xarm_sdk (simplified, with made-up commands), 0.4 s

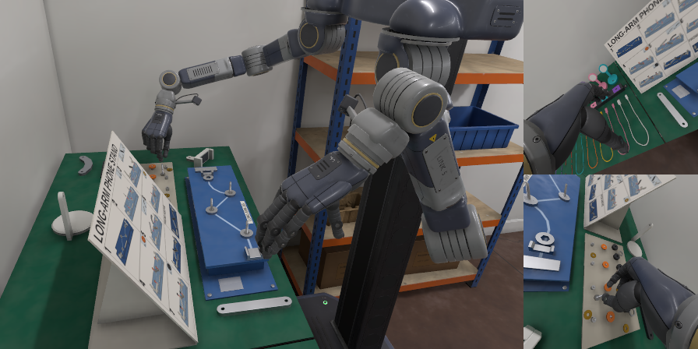R 525 -324 81, -1 1 -100, 47 88 0, 6, tips 15 32 124, 15 62 126, 7 44 74, -10 40 66, -22 39 59. L 338 397 279, 0 0 -100, -100 0 0, 96, tips 15 12 123, 21 -106 124, 4 -106 125, -13 -107 122, -28 -104 102. Base. Camera 528 809 613, -25 -85 -47, -97 25 6
right.set_servo_cartesian([525.3, -324.1, 80.7, 179.9, -0.6, 151.9])
right.set_gripper_position(54)
right.move_thumb(14.9, 31.7, 124.5)
right.move_index(15.3, 61.7, 126.0)
right.move_middle(6.5, 43.7, 74.2)
right.move_ring(-10.1, 39.9, 65.8)
right.move_little(-21.7, 39.2, 59.4)
left.set_servo_cartesian([337.6, 397.3, 279.3, 179.9, 0.2, -89.9])
left.set_gripper_position(850)
left.move_thumb(15.1, 12.0, 123.1)
left.move_index(21.1, -105.7, 124.2)
left.move_middle(4.0, -106.2, 125.3)
left.move_ring(-12.5, -106.9, 121.5)
left.move_little(-28.1, -104.4, 102.2)
base.move(0.0, 0.0, 0.0)

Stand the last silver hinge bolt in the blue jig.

right.set_servo_cartesian([531.5, -332.0, 73.9, 180.2, 0.0, 150.1])
right.set_gripper_position(55)
right.move_thumb(14.8, 31.8, 124.5)
right.move_index(15.1, 61.7, 125.9)
right.move_middle(5.7, 43.8, 74.3)
right.move_ring(-9.7, 39.9, 65.5)
right.move_little(-21.5, 39.1, 59.3)
left.set_servo_cartesian([337.4, 397.5, 279.3, 179.8, 0.1, -89.9])
base.move(0.0, 0.2, 0.0)
